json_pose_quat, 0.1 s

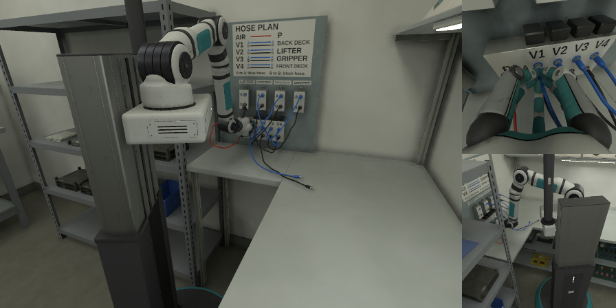R 351 634 143, 55 78 -29, 31 -52 -80, 9, tips 0 -13 146, 13 -4 147, 8 9 146, -7 9 146, -12 -4 147. Base. Camera 224 -713 530, 1 93 -37, 100 -2 -2
{"arm": {"position": [0.351, 0.634, 0.143], "rotation": [0.492, -0.804, 0.009, -0.334], "gripper": 0.009, "thumb": [0.000, -0.013, 0.146], "index": [0.013, -0.004, 0.147], "middle": [0.008, 0.009, 0.146], "ring": [-0.007, 0.009, 0.146], "little": [-0.012, -0.004, 0.147]}, "base": [0.000, 0.000, 0.000]}

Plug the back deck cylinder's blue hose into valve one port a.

{"arm": {"position": [0.356, 0.639, 0.144], "rotation": [0.492, -0.803, 0.009, -0.337], "gripper": 0.000, "thumb": [0.000, -0.013, 0.147], "index": [0.012, -0.004, 0.147], "middle": [-0.002, 0.008, 0.143], "ring": [0.002, 0.009, 0.143]}}
